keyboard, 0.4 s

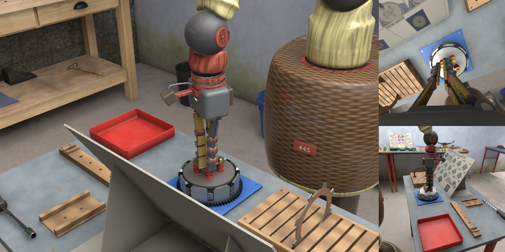R 25 524 788, 0 100 0, -38 0 93, 6. Camera 620, -2 49 87, 100 3 0

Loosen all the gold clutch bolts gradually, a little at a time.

> z10
